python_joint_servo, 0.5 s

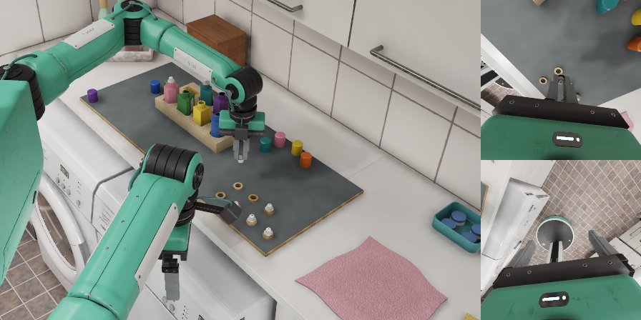R joints 112 45 -89 117 -69 97 -106, 470 -172 305, 0 0 -100, 0 -100 0, 110. L joints 94 63 -99 103 -90 84 -51, 569 379 111, 0 0 -100, 100 -2 0, 11. Torso joints 689. Base. Camera 572 -866 1101, 0 78 -63, 100 3 3
right.servo_j([1.956, 0.787, -1.555, 2.046, -1.196, 1.698, -1.856])
right.gripper.move(0.110)
left.servo_j([1.634, 1.104, -1.721, 1.800, -1.571, 1.467, -0.894])
left.gripper.move(0.011)
torso.move(0.689)
base.move(0.000, 0.000, 0.000)

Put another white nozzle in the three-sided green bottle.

right.servo_j([1.957, 0.786, -1.558, 2.044, -1.196, 1.697, -1.857])
left.servo_j([1.681, 1.376, -1.690, 1.866, -1.557, 1.552, -1.098])
left.gripper.move(0.000)
